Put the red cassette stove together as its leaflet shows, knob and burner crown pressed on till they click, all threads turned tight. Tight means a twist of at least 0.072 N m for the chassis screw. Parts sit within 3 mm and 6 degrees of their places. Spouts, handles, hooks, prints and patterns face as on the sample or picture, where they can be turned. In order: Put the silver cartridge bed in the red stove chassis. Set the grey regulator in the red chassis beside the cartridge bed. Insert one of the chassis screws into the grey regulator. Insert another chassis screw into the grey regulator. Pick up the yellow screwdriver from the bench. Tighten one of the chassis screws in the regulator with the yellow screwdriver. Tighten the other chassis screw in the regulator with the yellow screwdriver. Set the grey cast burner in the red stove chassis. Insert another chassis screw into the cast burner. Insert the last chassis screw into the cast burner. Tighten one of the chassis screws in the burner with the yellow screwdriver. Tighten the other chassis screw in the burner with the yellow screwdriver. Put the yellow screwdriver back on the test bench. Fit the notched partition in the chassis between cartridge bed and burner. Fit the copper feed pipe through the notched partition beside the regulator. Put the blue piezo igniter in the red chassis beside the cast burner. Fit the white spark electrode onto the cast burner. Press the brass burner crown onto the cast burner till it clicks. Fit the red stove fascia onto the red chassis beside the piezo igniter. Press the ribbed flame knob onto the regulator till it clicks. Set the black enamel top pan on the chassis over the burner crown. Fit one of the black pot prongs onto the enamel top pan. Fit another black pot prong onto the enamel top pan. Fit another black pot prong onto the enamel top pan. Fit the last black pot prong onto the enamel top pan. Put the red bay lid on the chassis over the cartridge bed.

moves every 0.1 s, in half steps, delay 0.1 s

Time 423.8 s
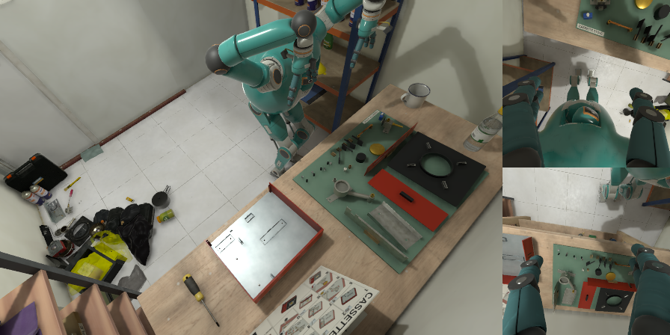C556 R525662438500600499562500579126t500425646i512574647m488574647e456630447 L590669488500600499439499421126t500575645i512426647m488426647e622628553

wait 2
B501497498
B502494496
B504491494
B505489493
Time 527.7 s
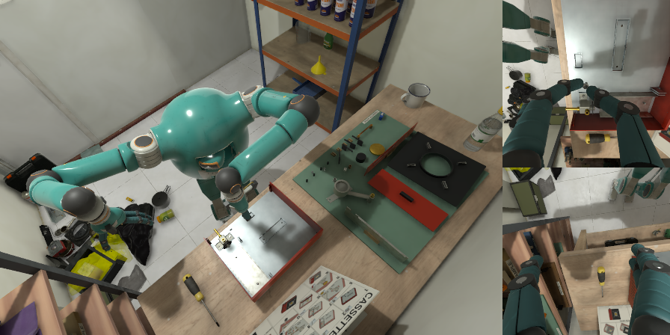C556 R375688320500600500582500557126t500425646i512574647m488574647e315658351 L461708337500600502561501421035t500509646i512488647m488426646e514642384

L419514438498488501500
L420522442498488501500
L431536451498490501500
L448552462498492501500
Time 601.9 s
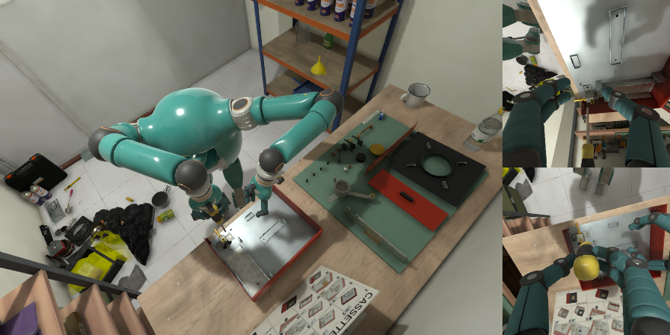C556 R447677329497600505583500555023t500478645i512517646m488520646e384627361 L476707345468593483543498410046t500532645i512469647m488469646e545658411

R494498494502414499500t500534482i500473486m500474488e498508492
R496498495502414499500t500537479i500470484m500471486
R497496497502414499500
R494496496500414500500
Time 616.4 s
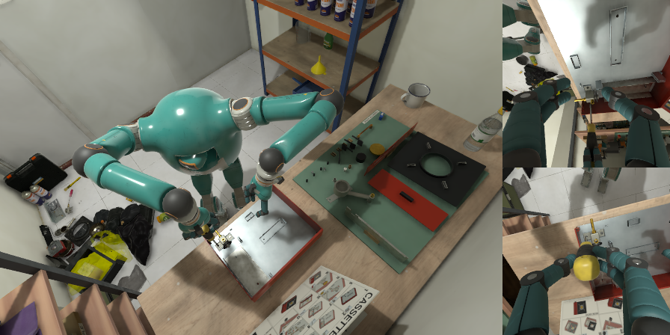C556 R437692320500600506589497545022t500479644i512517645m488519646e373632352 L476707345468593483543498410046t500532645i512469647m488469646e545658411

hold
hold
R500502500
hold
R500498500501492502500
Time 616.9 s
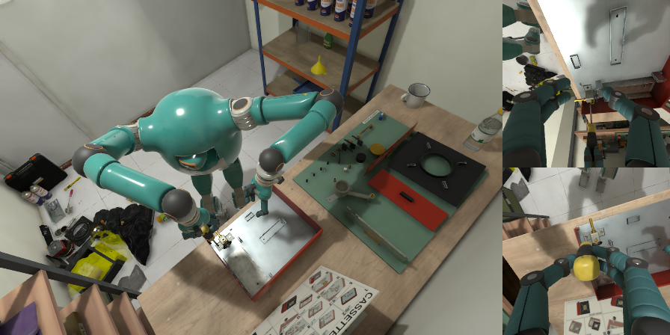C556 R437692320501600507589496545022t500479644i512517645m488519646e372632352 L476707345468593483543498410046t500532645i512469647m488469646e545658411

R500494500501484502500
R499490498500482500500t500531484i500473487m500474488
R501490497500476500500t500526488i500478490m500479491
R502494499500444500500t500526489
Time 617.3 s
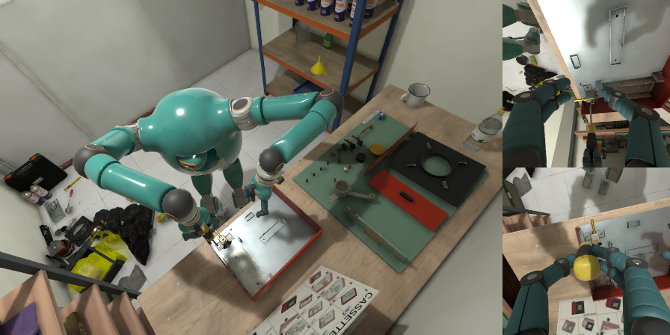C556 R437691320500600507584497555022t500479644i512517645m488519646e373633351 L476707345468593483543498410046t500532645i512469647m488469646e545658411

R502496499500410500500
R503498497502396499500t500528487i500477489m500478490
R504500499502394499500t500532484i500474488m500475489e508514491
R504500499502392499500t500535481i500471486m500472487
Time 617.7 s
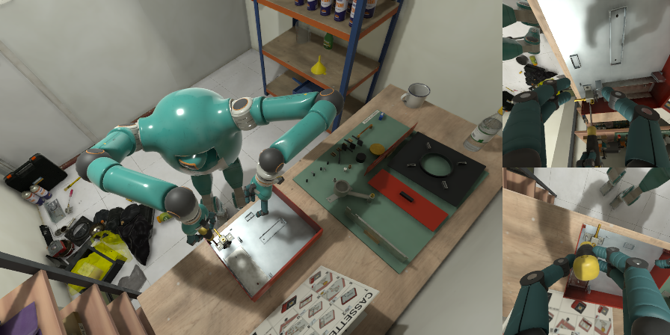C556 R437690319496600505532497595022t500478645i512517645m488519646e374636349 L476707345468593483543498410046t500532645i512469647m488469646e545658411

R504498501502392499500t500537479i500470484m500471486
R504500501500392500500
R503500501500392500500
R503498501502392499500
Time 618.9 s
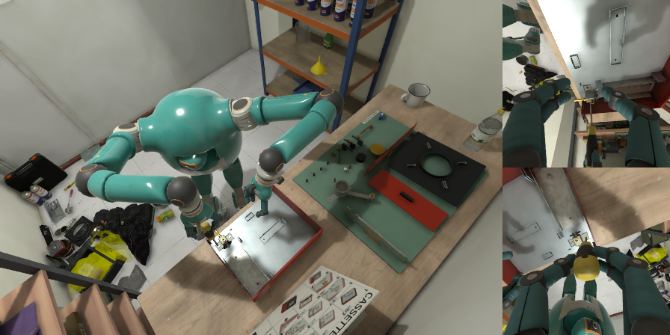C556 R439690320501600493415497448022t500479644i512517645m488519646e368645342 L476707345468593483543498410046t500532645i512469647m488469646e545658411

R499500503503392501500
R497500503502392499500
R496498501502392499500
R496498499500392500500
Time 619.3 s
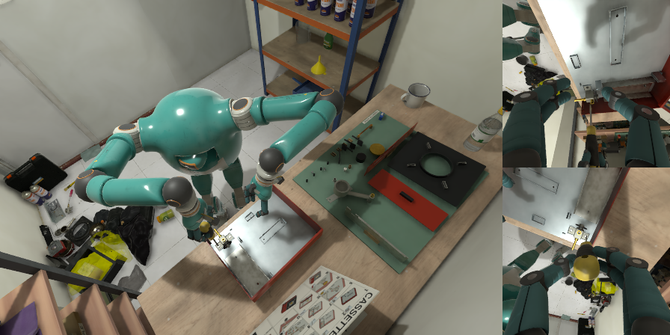C556 R438690321505600496479497402022t500479644i512517645m488519646e366649340 L476707345468593483543498410046t500532645i512469647m488469646e545658411

R498500501500392500500
R496500501502392499500e500514494
R497500499502400499500
R497500499500438500500
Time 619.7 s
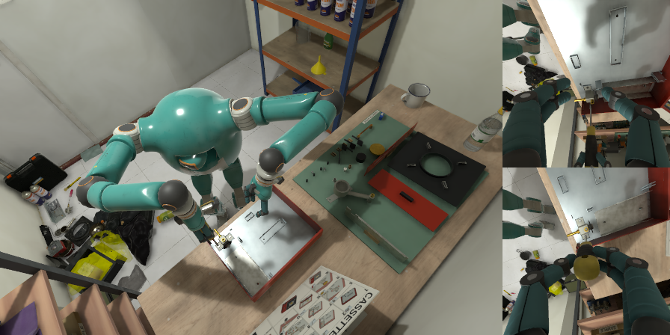C556 R438690321507600501557497418022t500479644i512517645m488519646e366653338 L476706345468593483543498410046t500532645i512469647m488469646e545657411

hold
Rt500534482i500472486m500473488
R500500500500500500500t500529486i500476489m500477490
Rt500526489i500478491m500480492
hold
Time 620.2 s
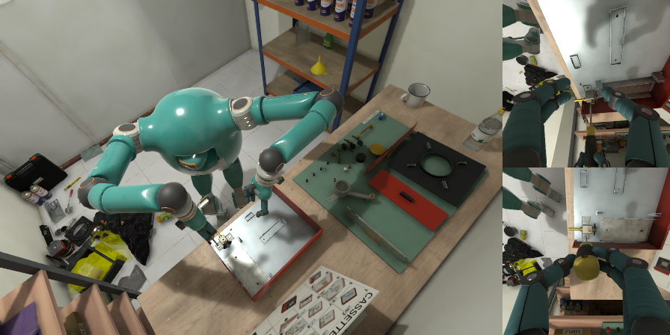C556 R437690321506600502571497429022t500478645i512517646m488519646e366654338 L476707345468593483543498410046t500532645i512469647m488469646e545657411

Ri500478490
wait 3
R503500501
R503504501
R500508500
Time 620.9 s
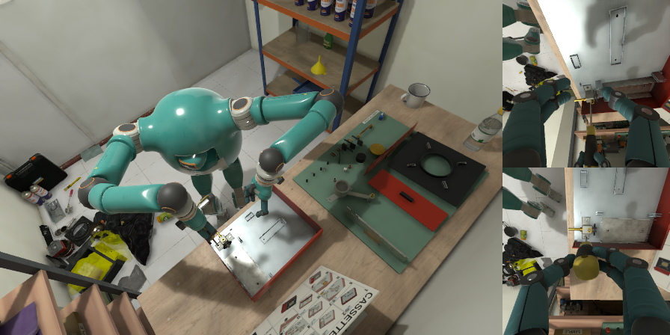C556 R438690321506600502570497429022t500478645i512517646m488519646e366654338 L476707345468593483543498410046t500532645i512469647m488469646e545657411

R500508500500506500500
R500506500500514500500
R500504500500524500500
R500504500500540500500
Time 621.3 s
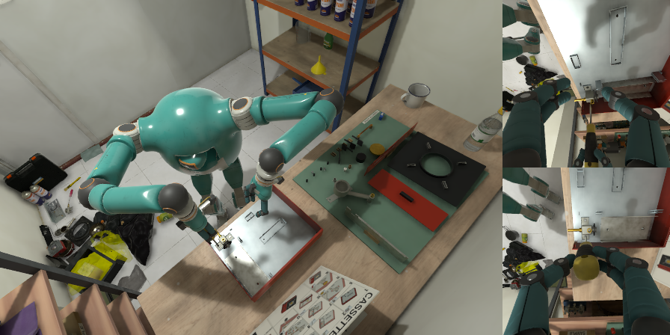C556 R438692321506600501563497422022t500478645i512517646m488519646e366654338 L476707345468593483543498410046t500532645i512469647m488469646e545657411

R502502499498572501500
R502500499498600501500
R502500499498614501500t500529486i500477489m500478491e497474511
R504500499498616501500t500532483i500474487m500475489
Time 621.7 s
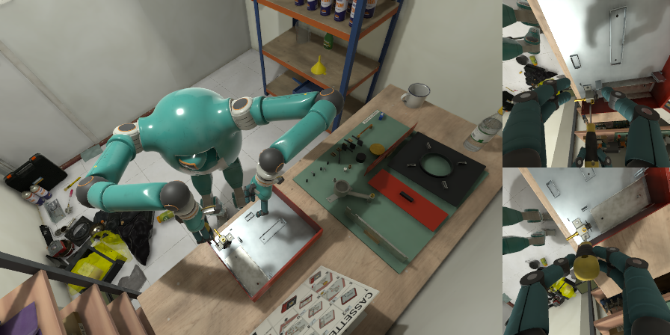C556 R438692321506600498511497401022t500478645i512517646m488519646e365652339 L476707345468593483543498410046t500532645i512469647m488469646e545657411

R504500499498616501500t500535480i500471485m500473487
R502500499498616501500t500537479i500470484m500471486
R501500497497614499500t500536480
R501500497497616499500e513478513
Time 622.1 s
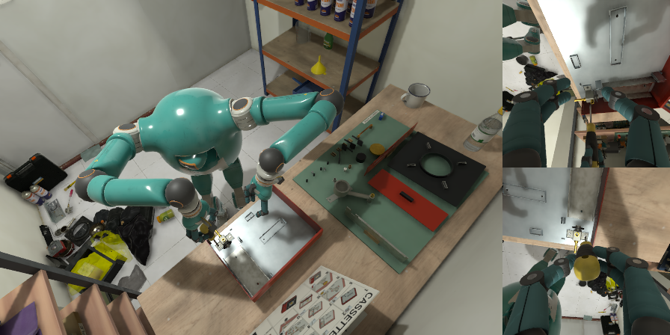C556 R439692320501600494423497436022t500479644i512517645m488519646e368646342 L476707345468593483543498410046t500532645i512469647m488469646e545658411

R501500497498616501500
R499500496498616501500
R499500496500616500500
R497500497500616500500e515482514
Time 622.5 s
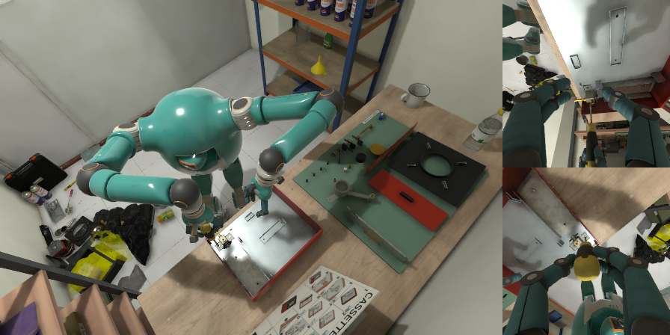C556 R438692320497600495400497507022t500479644i512517645m488519646e370643344 L476707345468593483543498410046t500532645i512469647m488469646e545658411

R497500499498616501500
R497500499498616501500
R497500499498616501500
R496502499498614501500
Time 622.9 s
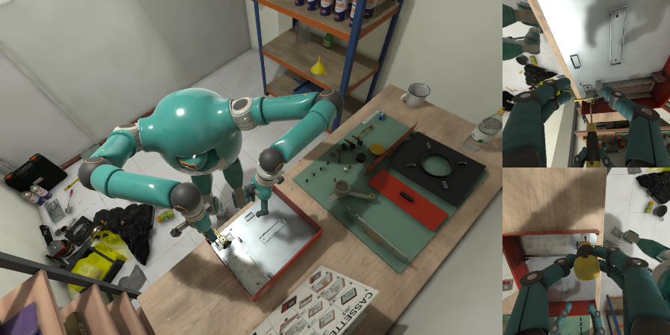C556 R438692319494600500451497587022t500479644i512517645m488519646e373640347 L476707345468593483543498410046t500532645i512469647m488469646e545658411

R496502501498616501500
R496502501500616500500e504480511
R498502501500616500500
R498502501498616501500
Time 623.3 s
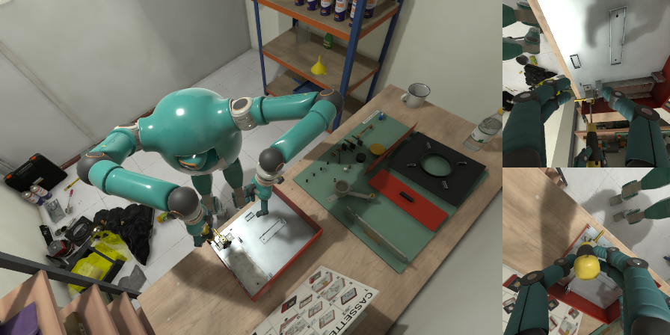C556 R437692320496600504525497597022t500479644i512517645m488519646e373637348 L476706345468593483543498410046t500532645i512469647m488469646e545658411

R499502503498614501500
R499502503498606501500
R498502501500568500500
hold
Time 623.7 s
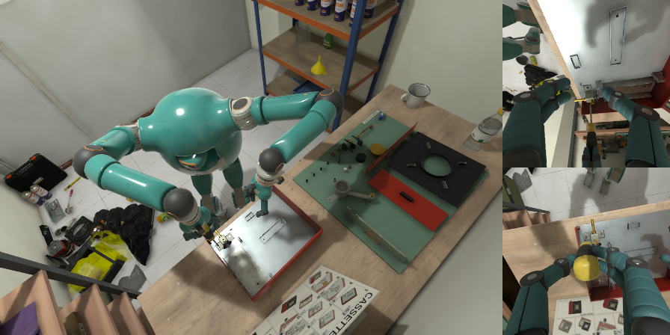C556 R437692320500600506588497547022t500479644i512517645m488519646e372632351 L476707345468593483543498410046t500532645i512469647m488469646e545658411

R500502500500504500500
hold
hold
R500498500501490502500
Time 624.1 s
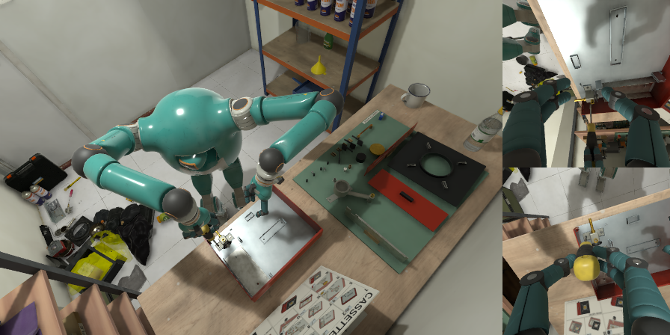C556 R437692320501600506590497544022t500479644i512517645m488519646e372632351 L476707345468593483543498410046t500532645i512469647m488469646e545658411

R500492500501482502500
R500490500500480500500t500532484i500473487m500475489
R500490500500476500500t500526488i500478490m500479492
R499492498500444500500t500526489m500480492
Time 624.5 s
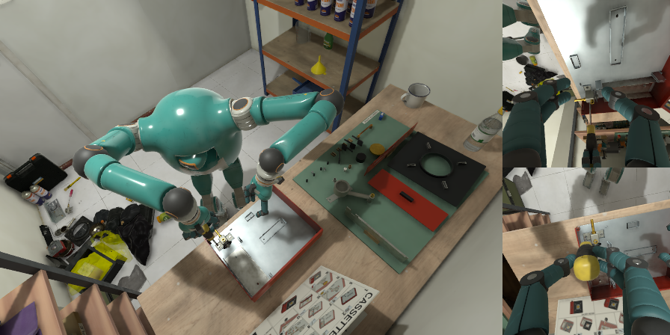C556 R437691320499600506582497557022t500479644i512517645m488519646e373633351 L476707345468593483543498410046t500532645i512469647m488469646e545658411

R501496497502410499500
R503498497502396499500t500528487i500476489m500478491
R504498499502394499500t500532484i500474487m500475489e508512493
R502500499502392499500t500535481i500471485m500472487
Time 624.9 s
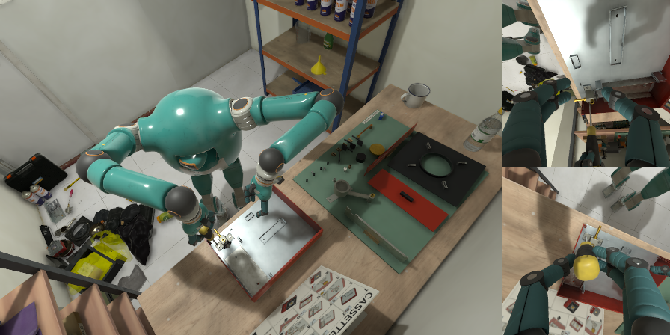C556 R437690320496600505532497595022t500478645i512517645m488519646e374636349 L476707345468593483543498410046t500532645i512469647m488469646e545658411

R503500501500392500500t500537479i500470484m500471486
R502500499500392500500
R504500499502392499500
R503500501502392499500
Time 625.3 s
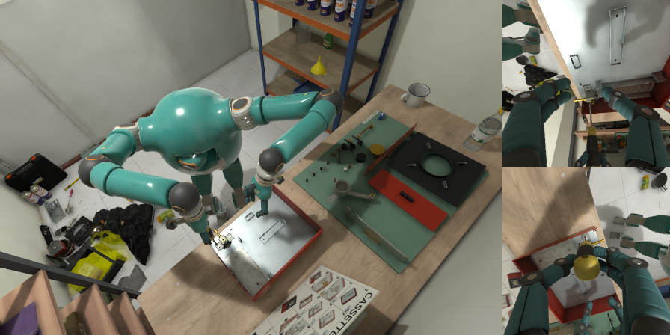C556 R438690319494600500444497583022t500479644i512517645m488519646e374639347 L476707345468593483543498410046t500532645i512469647m488469646e545658411

R503500501500392500500
R503498501500392500500e492506494
R501500504503394501500
R501498504502394499500
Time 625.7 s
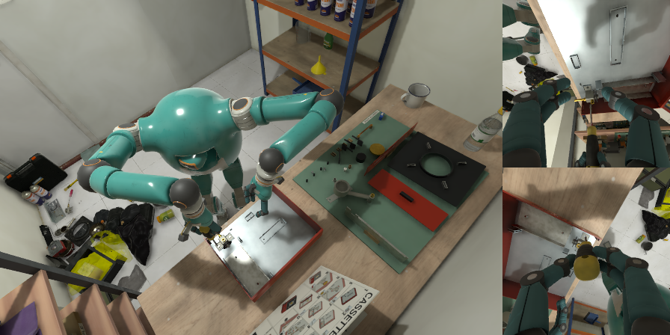C556 R438690320496600495401497517022t500479644i512517645m488519646e371642345 L476707345468593483543498410046t500532645i512469647m488469646e545658411

R501500502502392499500
R501500502502392499500
R501500502500392500500
R499500503500392500500e483510493
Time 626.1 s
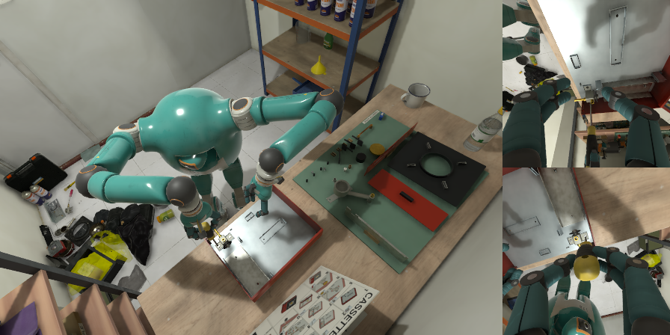C556 R439690320501600493420497439022t500479644i512517645m488519646e368646342 L476707345468593483543498410046t500532645i512469647m488469646e545658411

R497500503502392499500
R499498503502394499500
R498498501502394499500
R498500501500392500500
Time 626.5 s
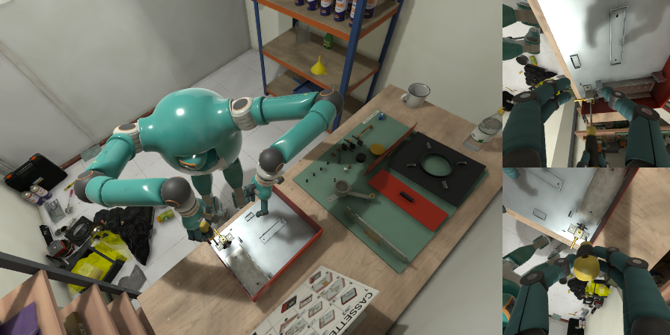C556 R438690321505600496489497401022t500479644i512517645m488519646e366649340 L476707345468593483543498410046t500532645i512469647m488469646e545658411

R498500501500392500500
R496500501501392502500
R497500499502400499500
R499500498502438499500
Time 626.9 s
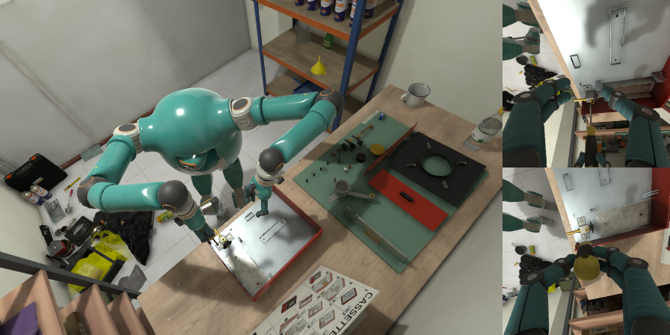C556 R438690321506600500556497418022t500479644i512517645m488519646e366653339 L476707345468593483543498410046t500532645i512469647m488469646e545658411

R500500500500478500500
Rt500534482i500471486m500473488
Rt500529486i500475488m500477490
Rt500526489i500478490m500480492
hold
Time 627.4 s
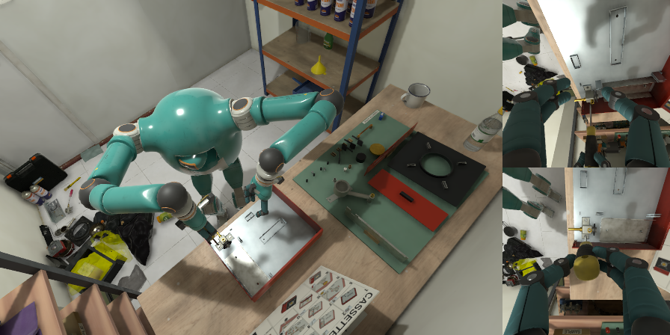C556 R438690321506600502571497429022t500478645i512517645m488519646e366654338 L476707345468593483543498410046t500532645i512469647m488469646e545658411

hold
R500500500
R500502500501500502500
R500506500
R500508500
R500510500500506500500
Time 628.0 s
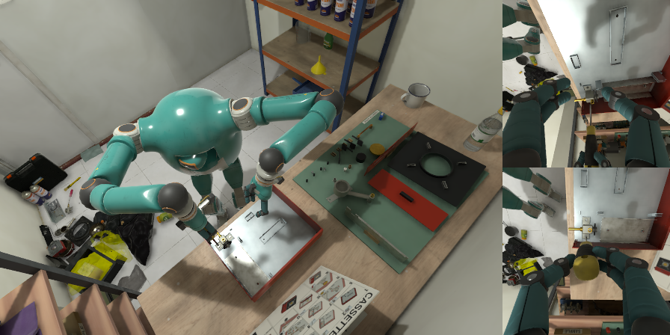C556 R438691321505600502571498429022t500478645i512517645m488519646e366655338 L476707345468593483543498410046t500532645i512469647m488469646e545658411

R500508500500514500500
R500504500500526500500
R500502500500540500500e493488504
R502502499498570501500
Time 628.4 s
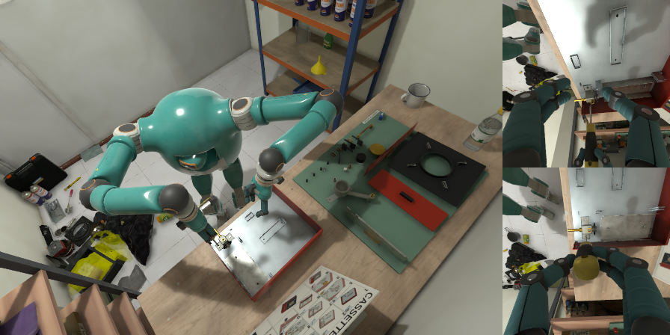C556 R438692321506600501559498419022t500478645i512517645m488519646e366654338 L476707345468593483543498410046t500532645i512469647m488469646e545658411

R502500499498600501500
R502500499497614499500t500529487i500477489m500478491
R502500499497616499500t500532484i500474487m500475489
R502500499500616500500t500535480i500471485m500472487e508478510
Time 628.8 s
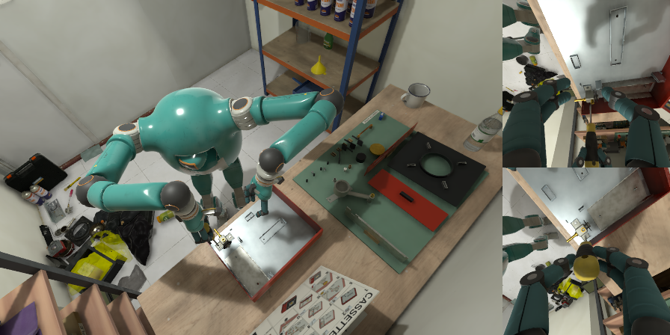C556 R438692321505600496489497401022t500478645i512517645m488519646e365650339 L476707345468593483543498410046t500532645i512469647m488469646e545658411

R501500497500616500500t500537479i500470484m500471486
R501500497498616501500
R499500498498616501500t500536480e514478512
R499500498498616501500
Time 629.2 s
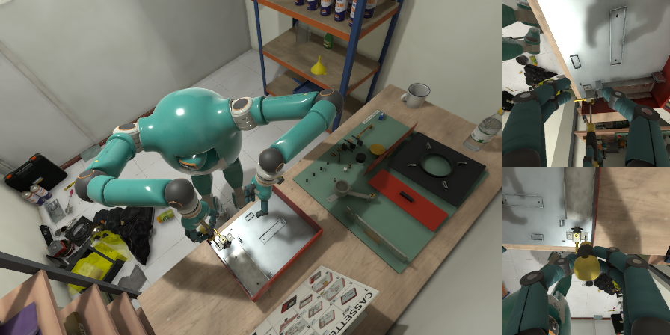C556 R438692320501600494423497436022t500479644i512517645m488519646e367647341 L476707345468593483543498410046t500532645i512469647m488469646e545658411

R499500498498616501500
R500502500498616501500
R499502498498616501500e515480514
R497500499498614501500
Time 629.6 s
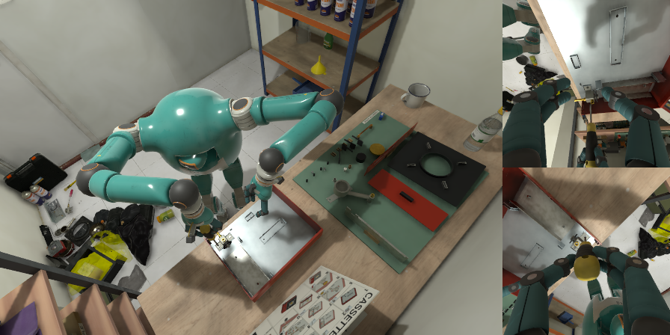C556 R438692320496600496404497529022t500479644i512517645m488519646e371642345 L476707345468593483543498410046t500532645i512469647m488469646e545658411

R497502499498616501500
R497502499500616500500
R497502499500614500500
R498502501498616501500e506482513
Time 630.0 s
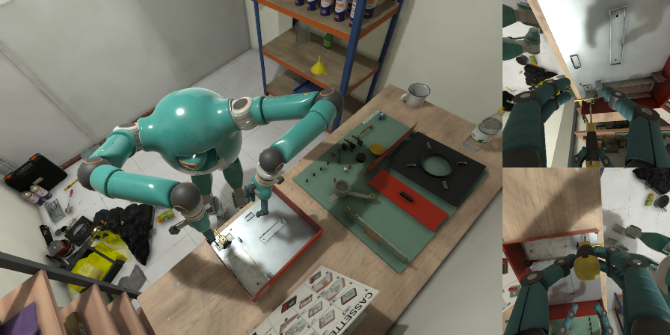C556 R438692320494600501461497592022t500479644i512517645m488519646e373639347 L476707345468593483543498410046t500532645i512469647m488469646e545658411

R498502501498616501500
R498502501500616500500
R498502501500616500500
R498502501498616501500
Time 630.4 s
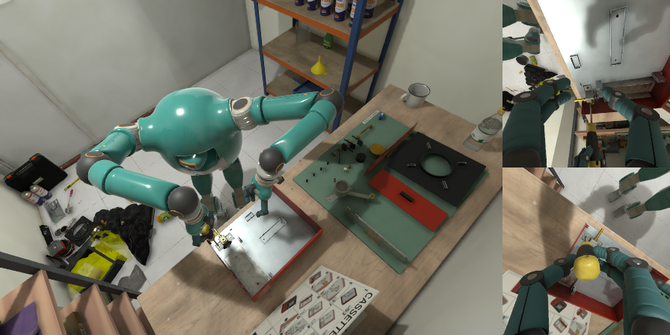C556 R437692320497600505546497589022t500479644i512517645m488519646e373636349 L476707345468593483543498410046t500532645i512469647m488469646e545658411

R498502501498606501500
R498502501500566500500
R498502501500524500500
Rt500533483i500472486m500474488
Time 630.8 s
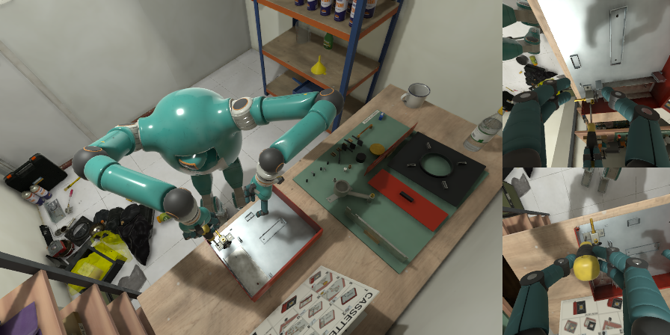C556 R437692320500600506589497545022t500479644i512517645m488519646e372633351 L476707345468593483543498410046t500532645i512469647m488469646e545658411

Rt500536480i500470484m500471486
hold
hold
R500498500501492502500
R500494500501484502500
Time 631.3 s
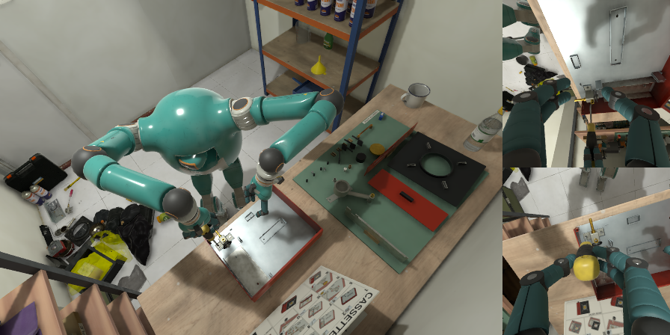C556 R437692320500600506589497546022t500479644i512517645m488519646e372633351 L476707345468593483543498410046t500532645i512469647m488469646e545658411

R502490499500480500500t500532484i500473487m500475489
R500488500500474500500t500526488i500478490m500479492e506496504
R500492500500444500500t500526489m500480492
R502494499502412499500
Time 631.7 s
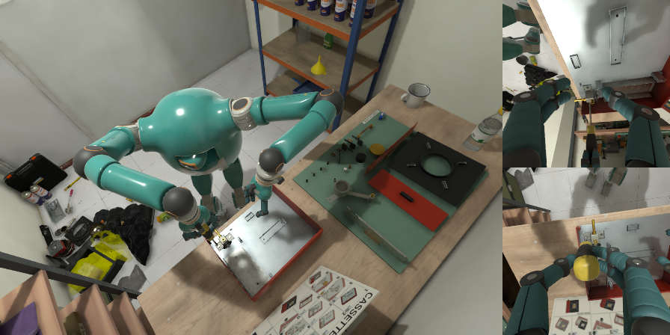C556 R437690320498600506573497568022t500478645i512517645m488519646e373633351 L476707345468593483543498410046t500532645i512469647m488469646e545658411

R503498497502396499500t500528487i500477489m500478491
R501500497500392500500t500532484i500474487m500475489
R502500499500392500500t500535480i500471485m500472487
R503498501502394499500t500537479i500470484m500471486
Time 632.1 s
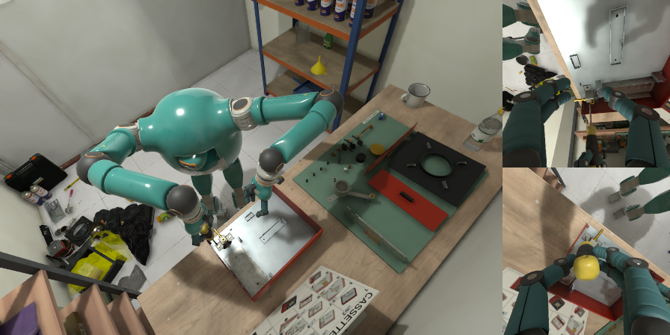C556 R437690320495600503512498599022t500478645i512517645m488519646e373637348 L476707345468593483543498410046t500532645i512469647m488469646e545658411

R503500501503394501500
R502500499500392500500t500536480e496506495
R503500501502392499500
R501498502502392499500
